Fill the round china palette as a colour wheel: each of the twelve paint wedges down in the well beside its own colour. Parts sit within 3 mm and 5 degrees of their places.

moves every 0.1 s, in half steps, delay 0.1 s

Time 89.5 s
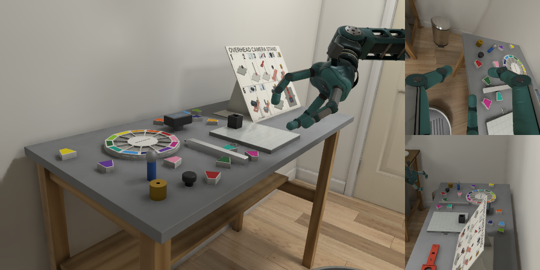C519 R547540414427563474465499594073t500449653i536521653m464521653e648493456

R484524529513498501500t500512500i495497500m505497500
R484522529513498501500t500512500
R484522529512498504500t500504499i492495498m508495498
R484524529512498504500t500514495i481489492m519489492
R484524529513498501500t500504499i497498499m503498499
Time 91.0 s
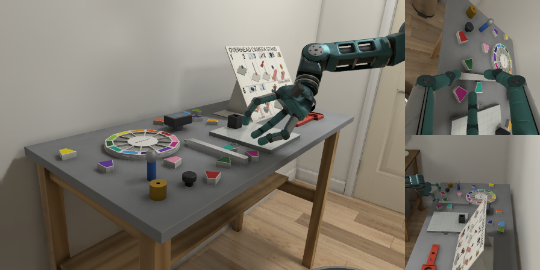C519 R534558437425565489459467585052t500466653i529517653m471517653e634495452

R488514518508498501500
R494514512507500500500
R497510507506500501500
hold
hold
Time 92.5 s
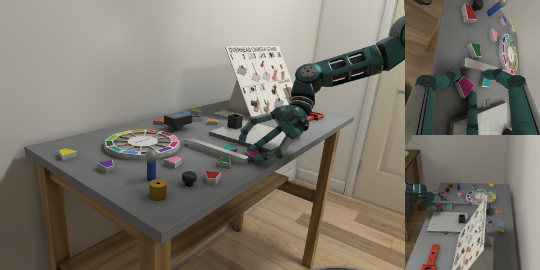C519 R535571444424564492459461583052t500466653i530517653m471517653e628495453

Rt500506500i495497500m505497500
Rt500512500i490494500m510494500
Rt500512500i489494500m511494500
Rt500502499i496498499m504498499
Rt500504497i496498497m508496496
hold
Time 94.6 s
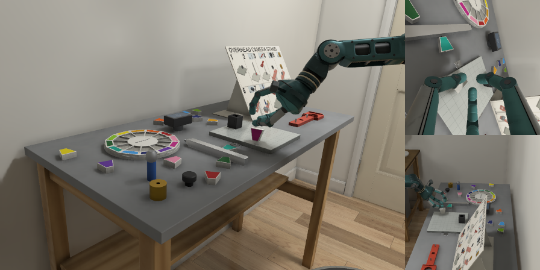C519 R541555468437564544516455588022t500479651i515509650m483510651e643494451

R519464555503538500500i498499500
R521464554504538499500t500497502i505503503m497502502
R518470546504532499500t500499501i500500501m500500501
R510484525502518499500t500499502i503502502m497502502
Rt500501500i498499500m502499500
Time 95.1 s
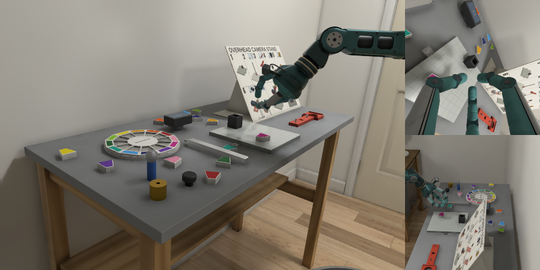C519 R546547482454563563541453578022t500479652i517510651m484509651e645494451

Rt500504499i494497498m505497498
R500500500t500499501i502501501m498501501
R499502496500496500500t500493501i508504501m492505501
R497504492499490498500t500488501i512507502m487507502
R494508485499482498500
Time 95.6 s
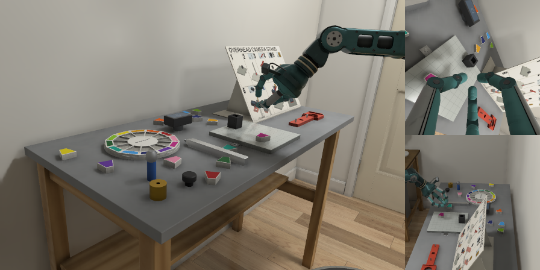C519 R546547482453563562541453578027t500477653i519511652m482511652e645494450

R492510479498476497500
R494514475498470494500
R493516473498466494500
R492516474497464495500
R494514477497462495500
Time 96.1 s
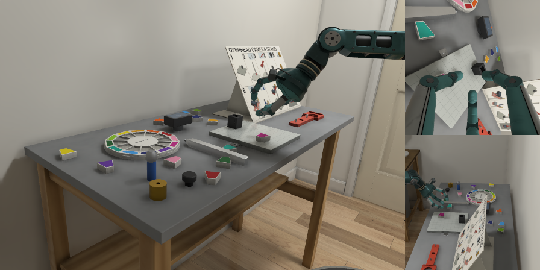C519 R544550475442566548518453586043t500470653i526515653m474515653e645494450

R495512482496462498500
R497510485496462498500
R499508488496462498500
R499508491496462498500
R501508494496462498500
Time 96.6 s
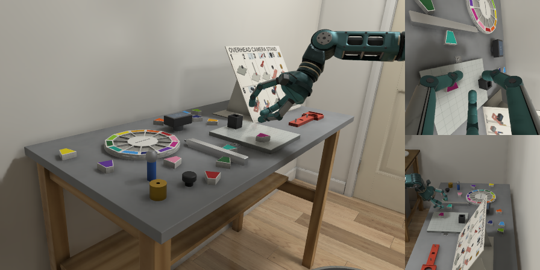C519 R543553471431569524487456589043t500470653i526515653m474515653e641494448

R502506496496460498500
R503506498497460500500
R502506499497462500500
R503508500497462500500
R504506502496462498500
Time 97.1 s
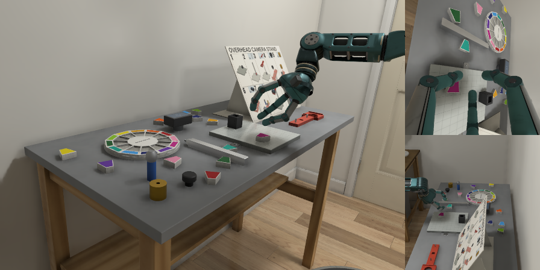C519 R544555469428569497457459580043t500470653i526515653m474515653e634495450

R504506502496462498500
R503508500497462500500
R503510500496462501500
R503510500496462501500
R503510500497462500500
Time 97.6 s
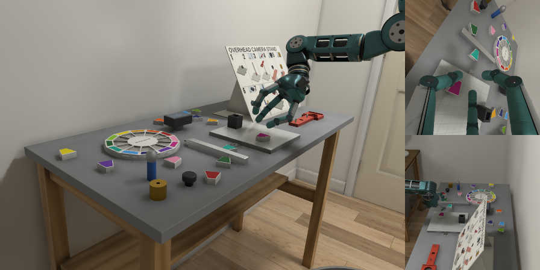C519 R545557468434569470432461562043t500470653i526515653m474515653e624495457

R502510499497462500500
R500510500497464500500
R500510500497468500500
R500510500497474500500
R500508500497480500500
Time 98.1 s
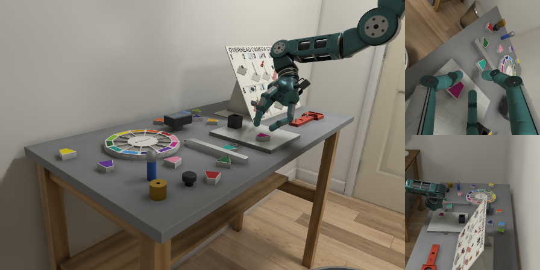C519 R546560468446567449416462539043t500470653i526515653m474515653e613493466

R498504501500488500500
R500502500
hold
hold
R500502503
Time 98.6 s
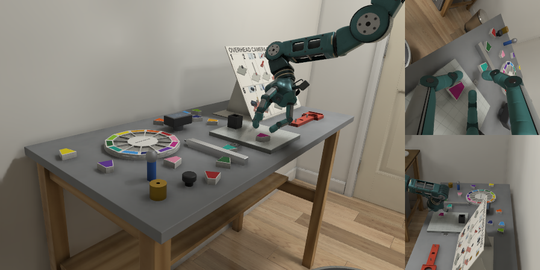C519 R546561468450567445413463533043t500470653i526515653m474515653e609491468

R498518511499506498500
R498532521499510498500
R500534517500508500500
R503526510
R504518502
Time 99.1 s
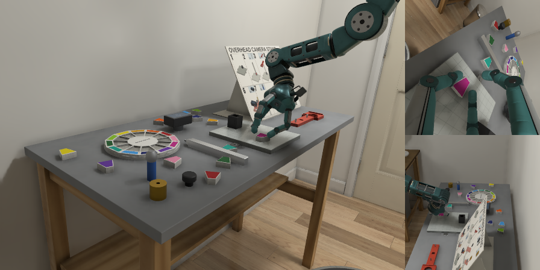C519 R545566471448567447415463538043t500470653i526515653m474515653e606490471

R501510502
R500506500
hold
hold
hold
Rt500506500i494497500m506497500
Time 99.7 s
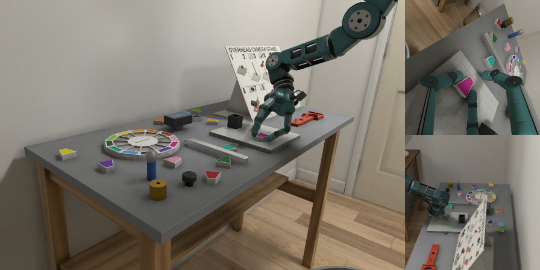C519 R546568471447567448415463538043t500470653i526515653m474515653e605489472

Rt500511500i490494500m511494500
Rt500503499i496498498m504498498
Rt500506498i491495497m509495497
Ri494497497m508496496
Rt500507498
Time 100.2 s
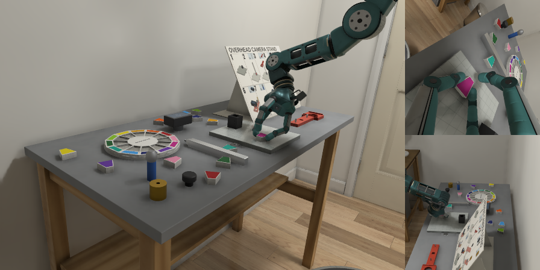C519 R546568471448567448415463537028t500476652i517510651m480511652e605489472

R500494500i497498499
R500486500m506497498
R500482500500506500500
R501486502500514500500
R503488505500522497500
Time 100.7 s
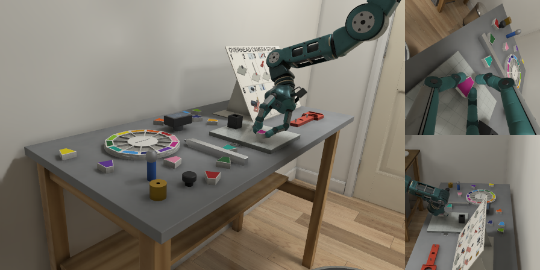C519 R546566471446567449416463540024t500477652i513507650m480511652e607490471

R503488510502530496500
R506484515502536496500
R508482519500538497500
R509478523500536497500
R508476526503536498500
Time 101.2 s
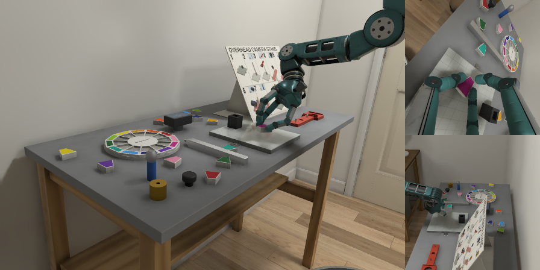C519 R547562475436570467430465562024t500477652i513507650m480511652e617494464

R510474527503536498500
R512470528502536496500
R512468531500538497500
R512466531502538499500
R513464532503536498500
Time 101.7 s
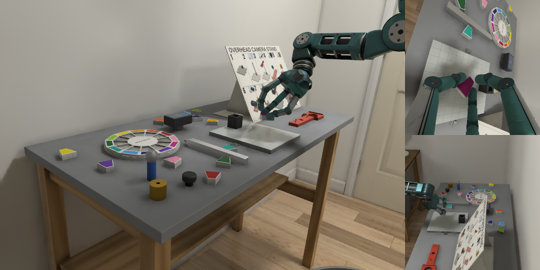C519 R549555483431572490452465581024t500477652i513507650m480511652e625495457

R514464534502536496500
R513466535502536496500
R513466535502536496500
R511466536502536496500
R512468538502538499500
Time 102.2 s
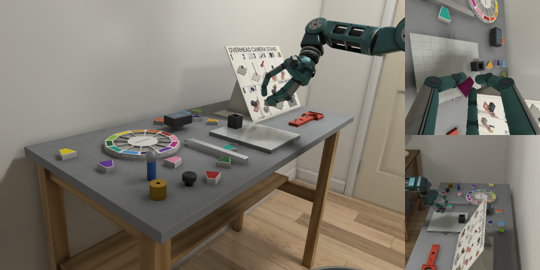C519 R553545493435575514479465591024t500477652i513507650m480511652e630495452

R510474535502534499500
R508480526500526497500
R503488515500516497500
R500496507
hold
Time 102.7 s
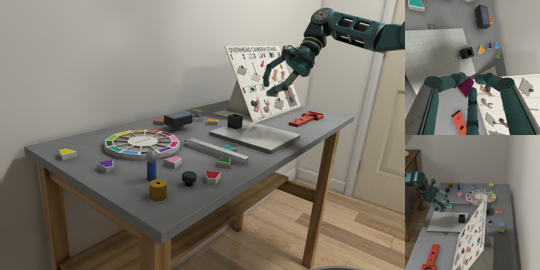C519 R555540500441576529500465593024t500477652i513507650m480511652e632495450

hold
hold
B499500503
B498500510
B495500522
B492500534
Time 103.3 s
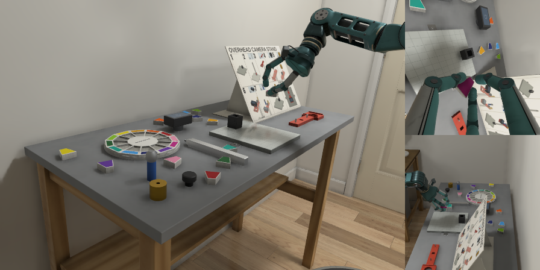C519 R554540498441576528498464593024t500477652i513507650m480511652e632495450

R500498497 B489500545
B487499555
B485499564
R500500497 B484499570
B482499575
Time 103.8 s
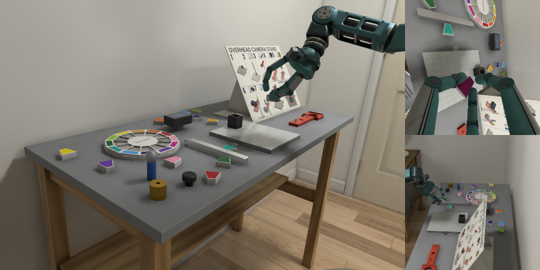C519 R551540477437576517481464591024t500477652i513507650m480511652e636495444

B481499580
Rm506495497 B480498583
Rm506495497 B481498584
Rm506495497 B481498582
Rm506495498 B481498578
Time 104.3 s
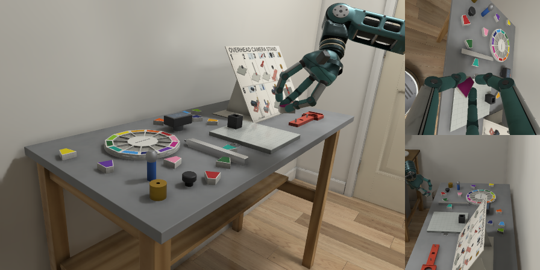C519 R553540443435576498456464582024t500477652i513507650m480511652e644495437

Rm505495498 B482499573
Rm505495498 B484499567
Rm506495497 B486499560
R498500501m506495497 B488499552
Rm506495497 B490499541
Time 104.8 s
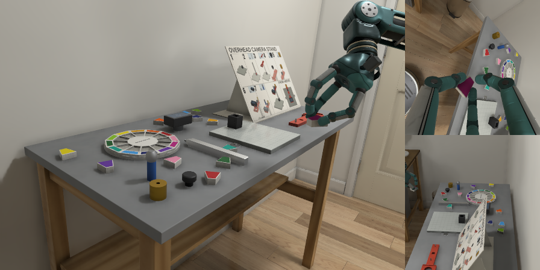C519 R563540417437576482437464569024t500477652i513507650m480511653e653495432

Rm506495497 B493499530
R498500501m505495497 B496499519
R500500503m505495498
Rm505495498 B506500498
Rm505495498 B515499490
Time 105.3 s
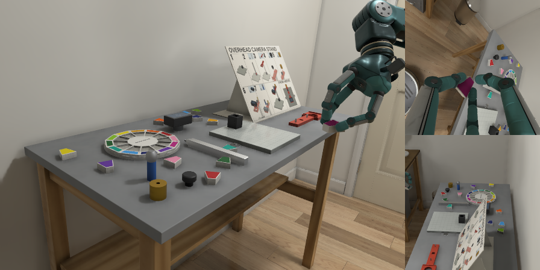C519 R568540409439576477432464564024t500477652i513507650m480511652e657495431

R496502501m506495497 B527499484
Rm506495497 B537499479
Rm506495497 B546499476
Rm506495497 B553498470
Rm505495498 B560498465
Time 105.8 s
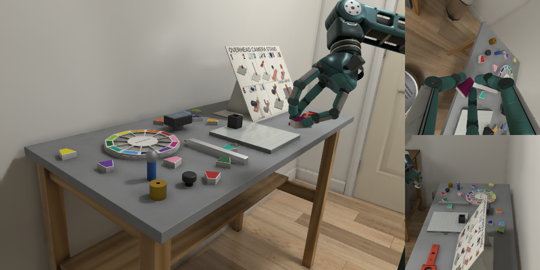C519 R549540415437575482437464569024t500477652i513507650m480511652e642495430

Rm505495498 B566498462
Rm505495498 B569497459
R497500502m506495497 B571497456
Rm506495497 B571497457
Rm506495497 B570497459
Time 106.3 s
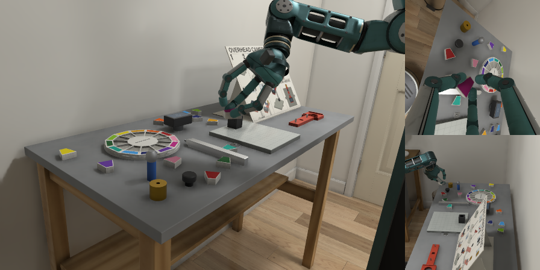C519 R512540429435576491448464577024t500477652i513507650m480512652e608495430

Rm506495497 B566497459
Rm505495498 B561498463
Rm505495498 B555498468
Rm505495498 B548498471
Rm506495497 B539499476
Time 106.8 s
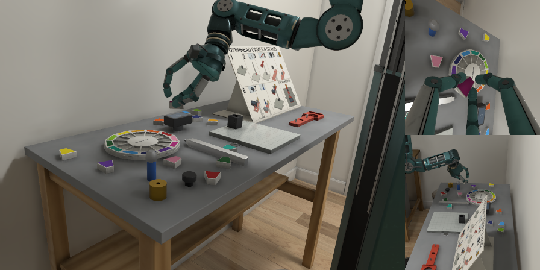C519 R481540447435576500459464584024t500477652i513507650m480512653e574495435

Rm506495497 B530499484
R505498497m506495497 B519499490
Rm506495497 B509499495
Rm505495498
Rm505495498
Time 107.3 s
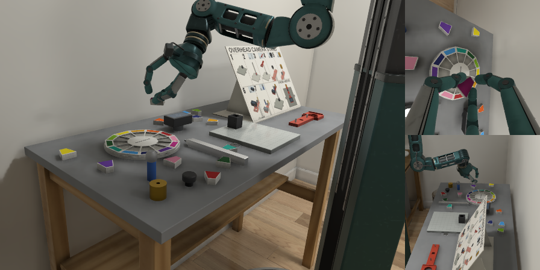C519 R470540453435576503462465586024t500477652i513507650m480511652e561495438

Rm505495498
Rm506495497
Rm506494497
Rm506494497
Rm505495497
